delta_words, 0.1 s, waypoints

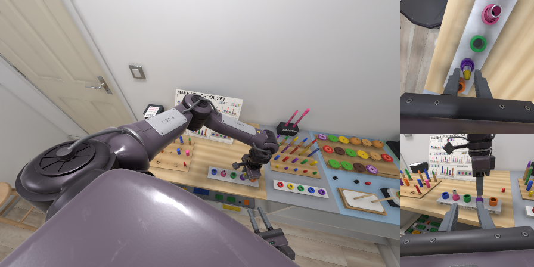R 222 626 75, -17 22 96, 99 0 17, 33. L 235 690 254, -1 100 -1, -13 1 99, 25. Base. Head 34 53. Camera 769, 0 80 60, 100 0 0

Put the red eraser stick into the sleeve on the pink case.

R right 0 tipaway 0 L up 6 tipright 1 B500500500 E498500
